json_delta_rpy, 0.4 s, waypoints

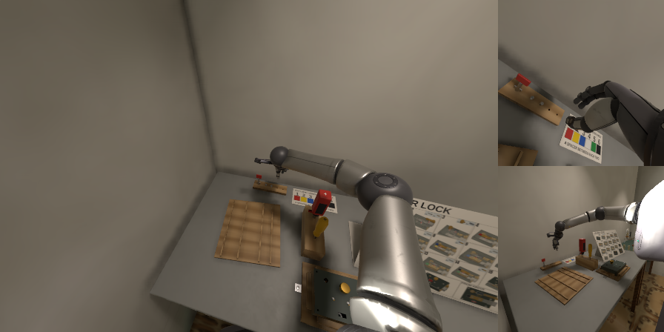R 628 -246 973, 0 0 -100, 80 -60 0, 25, tips 12 20 105, 20 57 106, 5 58 106, -8 34 55. Base. Camera 133 -16 1511, 72 -13 -68, -17 -98 0

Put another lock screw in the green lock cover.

{"arm": {"position": {"x": 36.5, "y": 15.2, "z": -103.4}, "rotation": {"roll": -0.1, "pitch": -0.4, "yaw": 11.9}, "grip": 0.18, "thumb": {"thumb_x": 0.0, "thumb_y": 5.5, "thumb_z": -0.5}, "index": {"index_x": 0.0, "index_y": -3.4, "index_z": 0.0}, "middle": {"middle_x": 0.0, "middle_y": -4.8, "middle_z": -0.6}, "ring": {"ring_x": 0.0, "ring_y": 0.0, "ring_z": 0.1}}, "base": {"forward": -0.1, "left": 0.1, "turn_left": 0.0}}
